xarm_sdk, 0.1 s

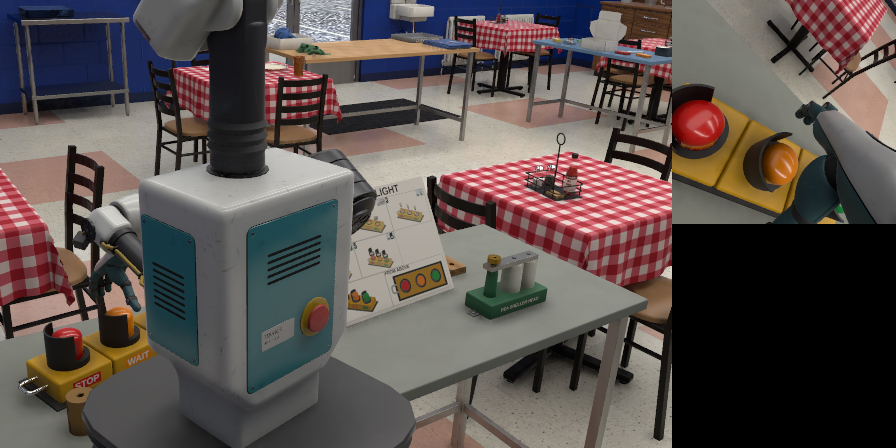R 580 -201 132, -20 2 -98, 98 -7 -21, 96, tips 15 -36 107, 21 130 107, 4 130 108, -12 131 104, -31 125 83. Base. Camera -606 530 854, 60 -71 -37, -75 -66 4
arm.set_servo_cartesian([580.1, -201.3, 131.7, -168.2, -0.1, 85.9])
arm.set_gripper_position(850)
arm.move_thumb(15.2, -35.9, 106.5)
arm.move_index(21.1, 129.7, 107.1)
arm.move_middle(3.8, 130.5, 108.3)
arm.move_ring(-12.2, 130.9, 104.1)
arm.move_little(-30.6, 124.9, 83.5)
base.move(0.0, 0.0, 0.0)

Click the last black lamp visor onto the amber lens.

arm.set_servo_cartesian([569.8, -230.0, 163.5, -177.8, -1.6, 85.5])
arm.move_thumb(15.4, -36.1, 106.4)
arm.move_index(21.0, 129.7, 107.0)
arm.move_middle(3.9, 130.6, 108.2)
arm.move_ring(-12.1, 131.0, 104.1)
arm.move_little(-30.3, 124.5, 83.8)
